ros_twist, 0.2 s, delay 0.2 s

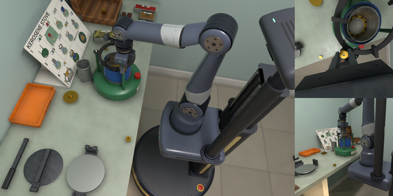R 388 -102 234, 0 0 -100, -9 -100 0, 26. Base. Camera 266 554 1035, 0 -54 -84, -99 -13 9

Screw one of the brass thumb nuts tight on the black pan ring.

twist: {linear: {x: 0.001, y: 0.002, z: -0.001}, angular: {x: 0.00, y: 0.00, z: 2.02}}
gripper: {position: 0.041}
cmd_vel: {linear: {x: 0.000, y: 0.000}, angular: {z: 0.00}}
